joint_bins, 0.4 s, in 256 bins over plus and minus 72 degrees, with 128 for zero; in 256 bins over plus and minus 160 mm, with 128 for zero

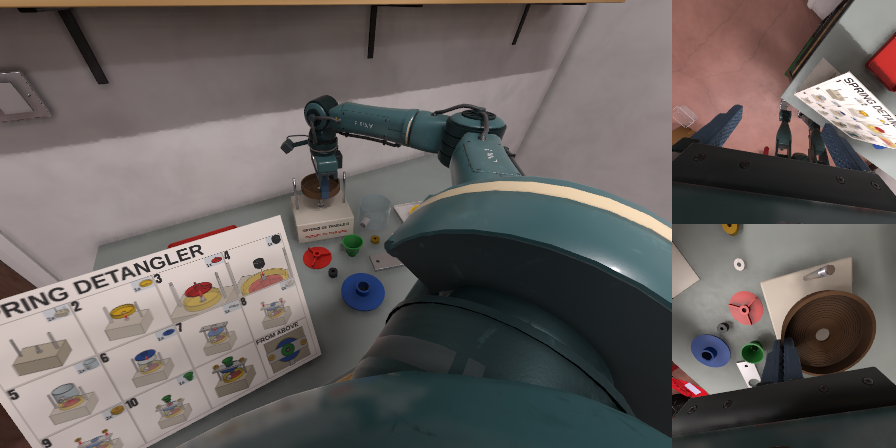R joints 81 72 -82 81 -92 88 -43, 464 -490 158, 1 1 -100, 79 -62 0, 3. L joints 132 42 -112 89 -60 98 -136, 464 230 390, 0 0 -100, 0 -100 0, 110. Torso joints 455. Base. Head -51 41. Camera 82 -65 550, 47 -58 -66, -78 -63 0

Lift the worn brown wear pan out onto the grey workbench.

141 125 130 126 129 144 130 0 128 128 127 128 128 127 128 255 129 128 128 128 128 128
